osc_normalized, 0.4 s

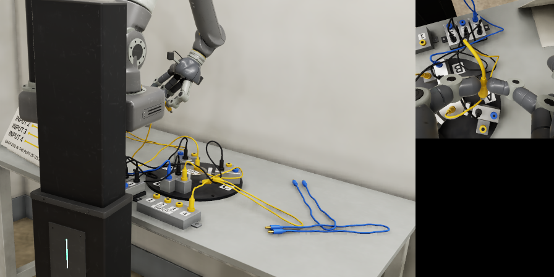R 389 34 251, -50 32 -81, 54 84 0, 6, tips 0 -17 158, 30 94 176, 0 12 160, -30 107 171. Base. Camera -1023 -729 636, 88 38 -30, 41 -91 6

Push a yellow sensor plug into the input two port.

[-0.292, -0.415, 0.154, 0.244, 0.280, -0.567, 1.00, 0.000, 0.000, 0.000, 0.000, 0.000, 0.000, 0.000, 0.000, 0.000, 0.000, 0.000, 0.000, 0.000, 0.000, 0.000]
